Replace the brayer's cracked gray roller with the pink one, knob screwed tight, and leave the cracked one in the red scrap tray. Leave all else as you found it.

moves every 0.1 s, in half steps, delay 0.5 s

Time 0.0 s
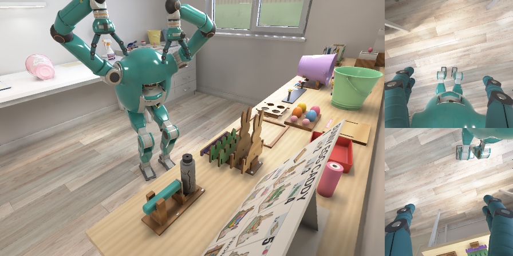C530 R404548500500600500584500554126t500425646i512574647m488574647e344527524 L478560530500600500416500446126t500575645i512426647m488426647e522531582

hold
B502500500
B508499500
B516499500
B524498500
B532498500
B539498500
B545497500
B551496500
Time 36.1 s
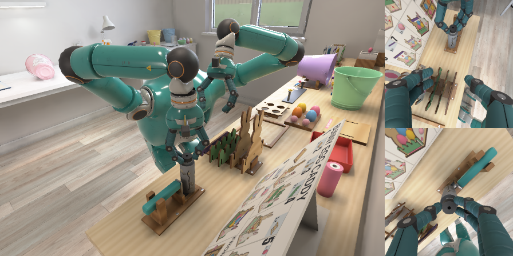C530 R495589362500600500401500490021t500480646i512517647m488518647e426534391 L516571403480587454411503545059t500539645i512463646m488463646e593544459

R498500503500390500500
R498500503498390499500
R499500502498390499500
R497500501499390502500e496516486
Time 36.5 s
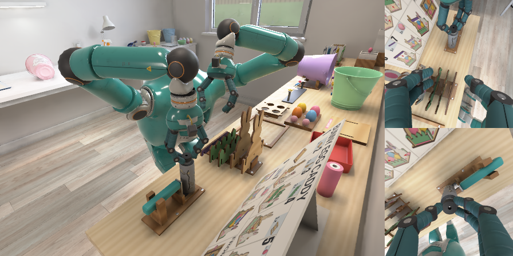C530 R494589362500600500411500454019t500481645i512517647m488518646e425536390 L516571403480587454411503545059t500539645i512463646m488463646e593544459

R496500500499390502500
R496500500500390500500
R496500500500390500500
R497500498500390500500
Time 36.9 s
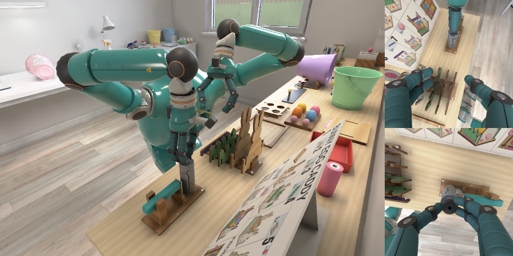C530 R494589363500600500473500404019t500481645i512517647m488518646e424539388 L516571403480587454411503545059t500539645i512463646m488463646e593544459

R498500496500390500500t500510497
R498500496500390500500t500512496i500491497m500492498
R498500496500390500500t500513495i500490496m500491497e501514491
R499500495499390502500t500513495i500489496
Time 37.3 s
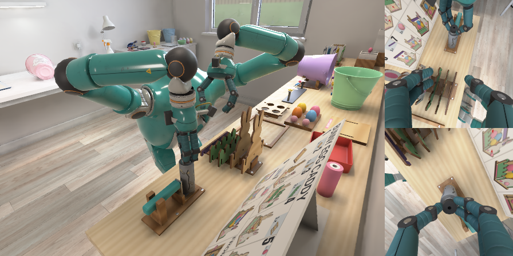C530 R493589363500600500562500421019t500481645i512517647m488518646e423542385 L516571403480587454411503545059t500539645i512463646m488463646e593543459

R499500495499390502500i500488496m500490497
R499500495500390500500
R499500495500390500500
R500500496498390499500
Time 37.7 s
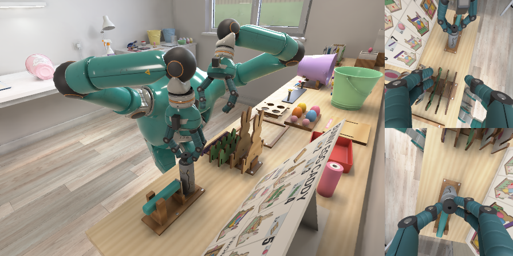C530 R493589362500600500600500493019t500482645i512517647m488518647e423544384 L516571403480587454411503545059t500539645i512463646m488463646e593543459

R500500496498390499500e502512492
R500500496499392502500
R502502497499390502500
R502502497498390499500
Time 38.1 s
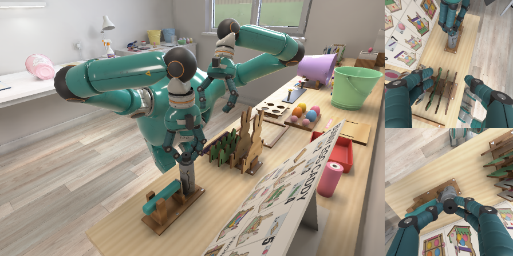C530 R493588362500600501579499561019t500482645i512518647m488519647e423545383 L516571403480587454411503545059t500539645i512463646m488463646e593543459

R501500498498390499500
R501500498499390502500e504512493
R503500499499398502500
R503498499500436500500m500488496
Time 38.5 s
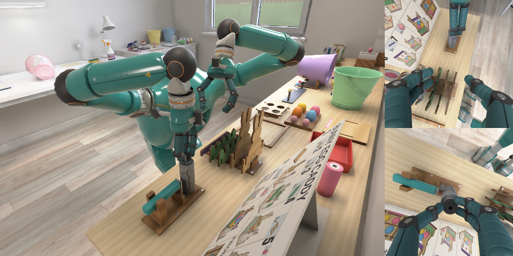C530 R494588361500600500509500600019t500482645i512518647m488519647e424547382 L516571403480587454411503545059t500539645i512463646m488463646e593543459

R500496500
hold
R498498499
hold
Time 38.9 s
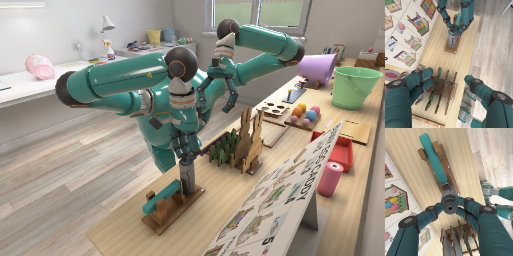C530 R494588361500600500433500574019t500482645i512517647m488519647e425549380 L516571403480587454411503545059t500539645i512463646m488463646e593544459

hold
R500502500
R500504500t500509497i500492497m500491497
R500504500t500503499i500497499m500497499
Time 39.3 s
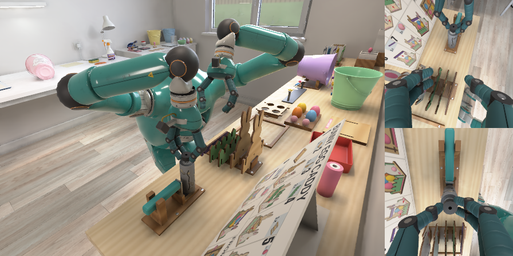C530 R494588361500600500420500560019t500482645i512517647m488519647e425549380 L516571403480587454411503545059t500539645i512463646m488463646e593543459

R500502500500508500500t500499500i500501500m500501500
R500502500500546500500t500498500i500503500m500502500
R498500499500586500500t500497500i500504500m500504500
R497500501500602500500t500496500i500504500m500504500
R499500502500606500500t500496500i500505500m500504500e499496502
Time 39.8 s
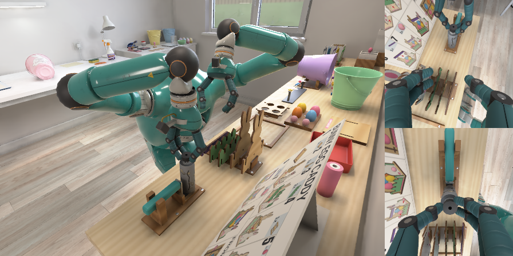C530 R494588361500600500421500561020t500481645i512517647m488519647e425549380 L516571403480587454411503545059t500539645i512463646m488463646e593543459

R500500500500606500500m500502500
R500500500500606500500
R499500502500606500500
R499500502501606498500
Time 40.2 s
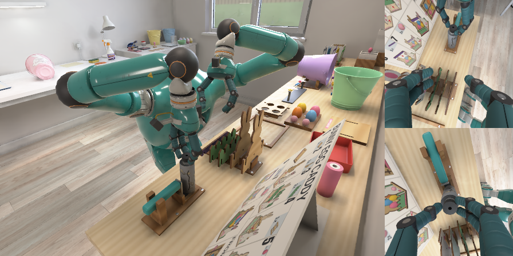C530 R494589361500600500472500596028t500477646i512521647m488523647e424548381 L516571403480587454411503545059t500539645i512463646m488463646e593544459

R500500500501606498500e499498502
R500500500502606501500
R499500502502606501500
R501498503500606500500
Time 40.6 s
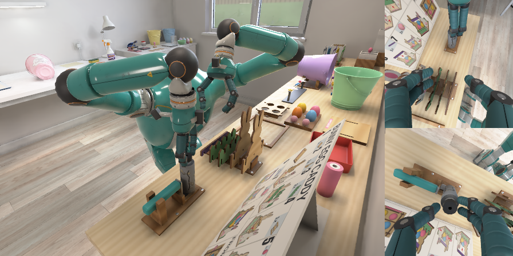C530 R494589361500600500541501591032t500475646i512524647m488524647e424546382 L516571403480587454411503545059t500539645i512463646m488463646e593543459

R499500502500606500500
R500500500500606500500
R500500500501606498500e498494503
R502500501501606498500
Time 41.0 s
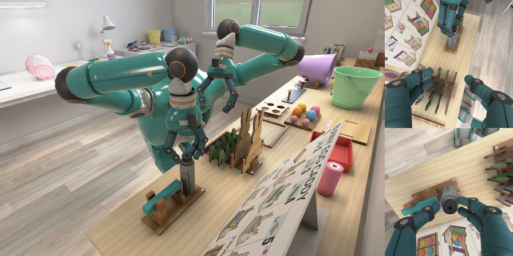C530 R494589362500600500594500534032t500475646i512524647m488524647e424545383 L516571403480587454411503545059t500539645i512463646m488463646e593543459

R501500503500606500500
R502500501500604500500
R502500501500606500500
R500500500500606500500e501494505
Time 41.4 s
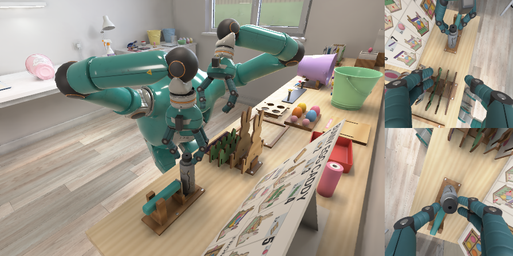C530 R494588362500600500585500447032t500475646i512524647m488524647e424542385 L516571403480587454411503545059t500539645i512463646m488463646e593543459

R500500500500606500500
R501500498501606498500
R503498499501606498500
R502498501500606500500
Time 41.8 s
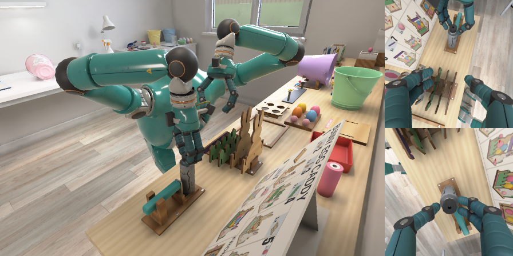C530 R494589362500600500531500405032t500475646i512524647m488524647e424540387 L516571403480587454411503545059t500539645i512463646m488463646e593543459

R500500500500606500500e503490506
R501500498500600500500t500504500i500495500m500495500
R499502497500562500500t500505500m500494500
R500500500500522500500t500505500i500494500m500494500
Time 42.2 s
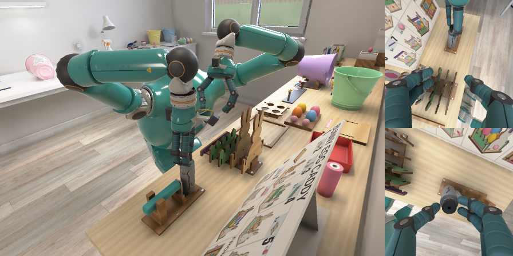C530 R494588362500600500453500412032t500475646i512524647m488524647e425538388 L516571403480587454411503545059t500539645i512463646m488463646e593543459

Rt500505500i500494500m500494500
Rt500500499i500494500m500494500
R500500500500500500500t500501499i500499499m500498499
Rt500507498i500496498m500495498
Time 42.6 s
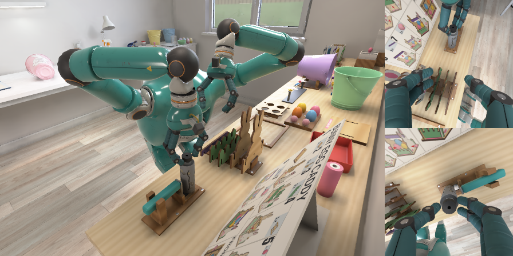C530 R494588362500600500408500460026t500478646i512521647m488521647e425535390 L516571403480587454411503545059t500539645i512463646m488463646e593543459

R502500501500498500500t500513496i500494497m500493497
R502500501500484500500t500515495i500491497m500490496
R499500502500466500500
R497500501500436500500i500490497m500489496
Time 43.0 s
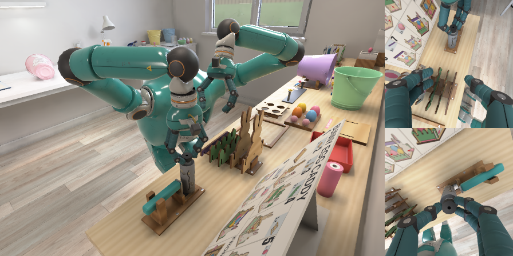C530 R494588362500600500408500461022t500478645i512517647m488517647e425535390 L516571403480587454411503545059t500539645i512463646m488463646e593543459

R499500502500408500500
R498500503500394500500
R496500502500392500500
R497500501500392500500
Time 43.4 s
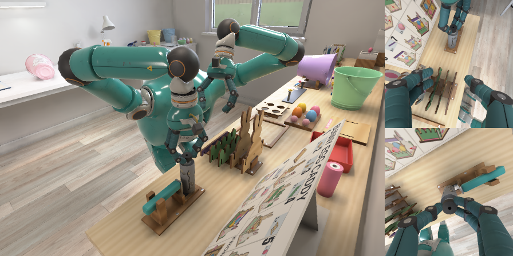C530 R495588362500600500413500450019t500481645i512517646m488517647e425536390 L516571403480587454411503545059t500539645i512463646m488463646e593543459

R497500501500394500500
R497500501500394500500e495518488
R497500501500392500500
R497500498500392500500
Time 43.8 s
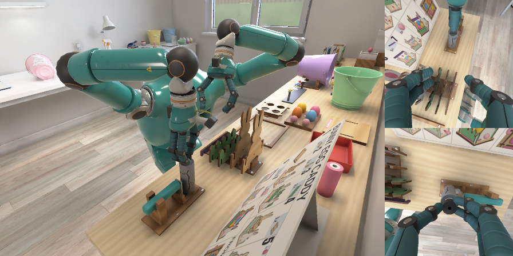C530 R494588363500600500481500402019t500481645i512517646m488517647e424538388 L516571403480587454411503545059t500539645i512463646m488463646e593543459

R497500498498394499500
R497500498498394499500
R498500496499392502500
R499500495499392502500
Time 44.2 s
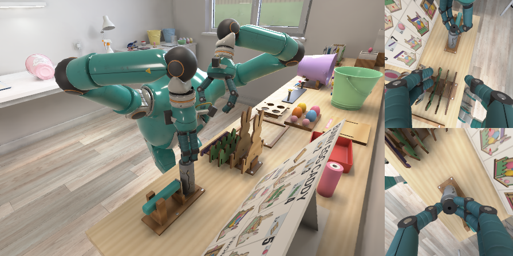C530 R493588363500600501558500419019t500481645i512517646m488517647e423541386 L516571403480587454411503545059t500539645i512463646m488463646e593544459

R499500495500394500500e501514491
R496500495500392500500
R497500494497392501500
R499500495497394501500
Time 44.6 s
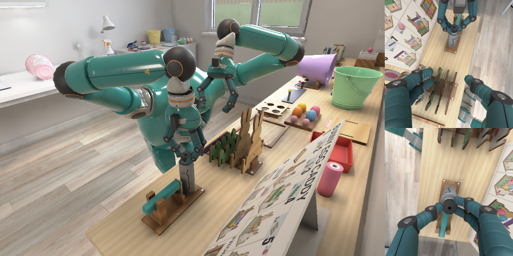C530 R493588362500600500599500486019t500481645i512517647m488517647e423543384 L516571403480587454411503545059t500539645i512463646m488463646e593543459

R500502496500394500500
R500502496500392500500
R500500496498394499500e505510491
R500500496497394501500
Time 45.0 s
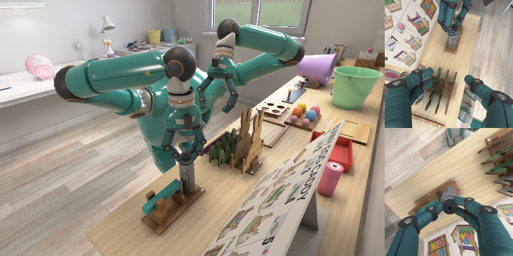C530 R493588362500600500578500562018t500482645i512518647m488518647e423545383 L516571403480587454411503545059t500539645i512463646m488463646e593544459

R502500497499392502500
R502500497499392502500
R501500498500400500500
R500498500500438500500
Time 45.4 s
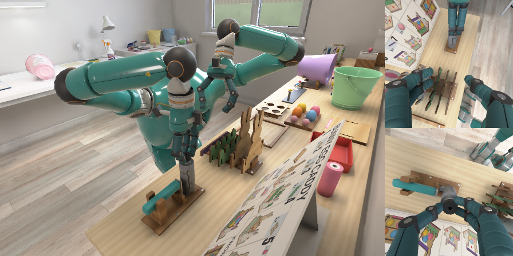C530 R493588361501600500519500598018t500482645i512517647m488518647e424547382 L516571403480587454411503545059t500539645i512463646m488463646e593543459

R500496500
R501496498
hold
hold
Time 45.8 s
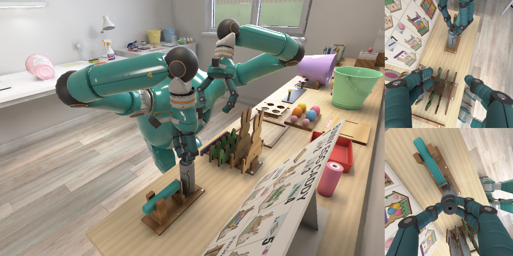C530 R494588361500600501443499582018t500482645i512517647m488518647e425548381 L516571403480587454411503545059t500539645i512463646m488463646e593543459

hold
R500486500 L495504493t500499500i500501500m500501500
R496472500e504498500 L487510483
R482460494498502499500 L475518467
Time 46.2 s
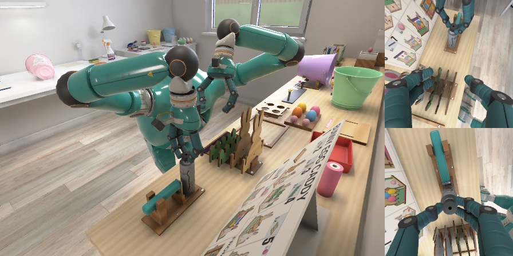C530 R494588361500600501436499577018t500482645i512517647m488518647e425548381 L516571403480587454411503545059t500539645i512463646m488463646e593543459

R461460487500508500500 L464524454
R433470480500514500500 L458530441
R409490473500518500500 L455534430
R404498470500520500500 L455532426
R415500472500520500500 L459530423
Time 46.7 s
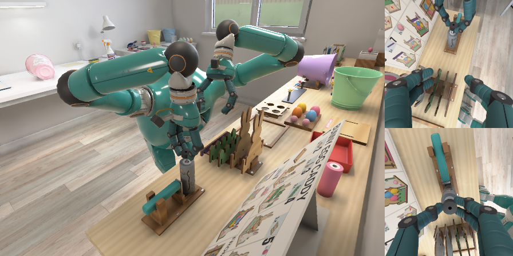C530 R493584361500600500436500577018t500482645i512517647m488518647e425547381 L514572400480587454411503545058t500538645i512463646m488463646e590544456

R439500481500514500500 L466524430
R463500488500508500500 L475522439
R482498494499504502500 L484514456
L490508473
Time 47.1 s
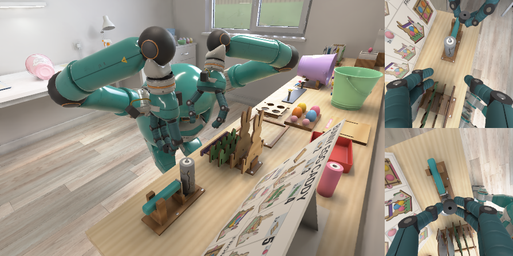C530 R477578356500600500445500584018t500482645i512517647m488518647e413550383 L505579386480587455411503545058t500538645i512463646m488463646e579548445

R500500500 L495502488
hold
hold
hold
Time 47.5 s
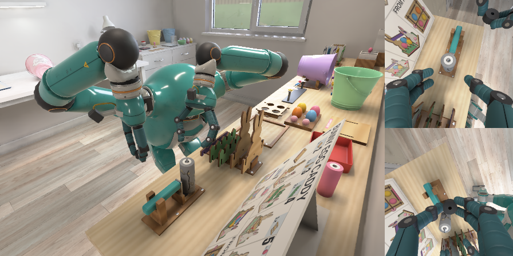C530 R465578352501600500454500589018t500482645i512517647m488518647e407552385 L498584371480587455411503545058t500538645i512463646m488463646e569551439

L498512496
L494526490t500496500i500503500m500503500
L491542483t500497500
L489550480t500497500
L490546481t500492498i500507499m500507499
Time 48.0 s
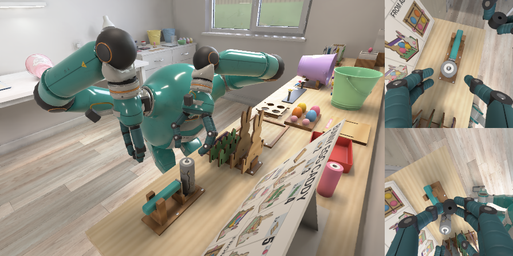C530 R465578352500600500454500589018t500482645i512517647m488518647e407552385 L497585369480587454411503545058t500538645i512463646m488463646e568552438

L493530484t500497500i500502500m500502500
L498516492t500493499i500505499m500505499
Lt500503501i500499501m500499501
hold
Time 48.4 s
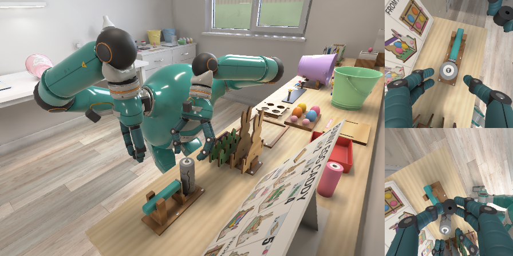C530 R465578352500600500454500589018t500482645i512517647m488518647e407552385 L496591367480587454411503545053t500536645i512465646m488465646e567556436

Lt500497501i500503501m500503501
Lt500496500i500505500m500505500
Rt500511496i500489496m500488496 Lt500495500i500505500m500505500
Lt500495500i500506500m500505500
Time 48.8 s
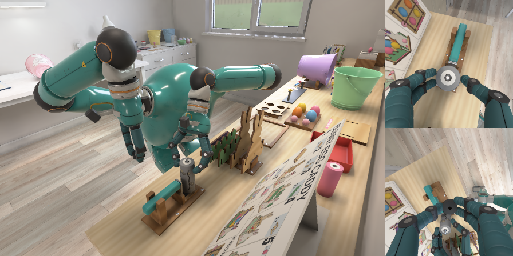C530 R465578352500600500454500589018t500482645i512517647m488518647e407552385 L495597364480587454411503545043t500530645i512470646m488470646e566559435

Lt500495500i500505500m500505500
Lt500499500i500501500m500505500
Lt500497499i500503499m500503499
Lt500492497i500507498m500506498
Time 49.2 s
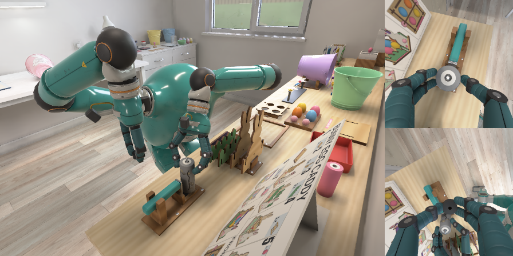C530 R465578352500600500454500589018t500482645i512517647m488518647e407552385 L495597364480587454411503545040t500529645i512472647m488472647e566559435

Lt500486496i500510497m500509497
Lt500486496i500511497m500510497
hold
hold
L500486500
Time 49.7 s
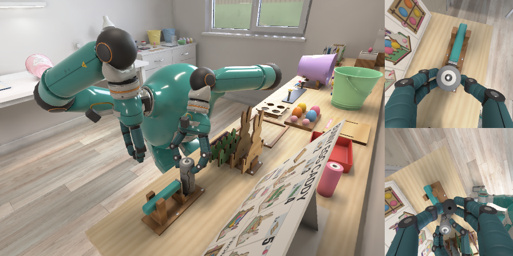C530 R465578352500600500454500589018t500482645i512517646m488517647e407552385 L495597364480587454411503545034t500526645i512475647m488475647e566559435

L500470500
L500444500
L500424500
L500412500
L500412500
L500410500
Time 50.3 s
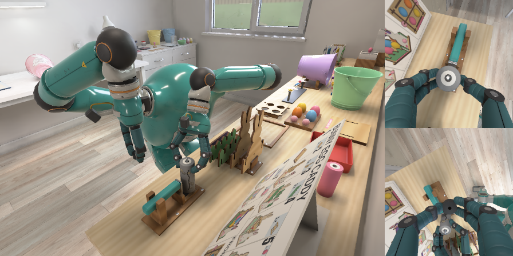C530 R465578352500600500454500589018t500482645i512517646m488517647e407552385 L495595364480587454411503545033t500525645i512475647m488475647e565557435

L507412500
L536432498
L570456494
L597476491500502500500
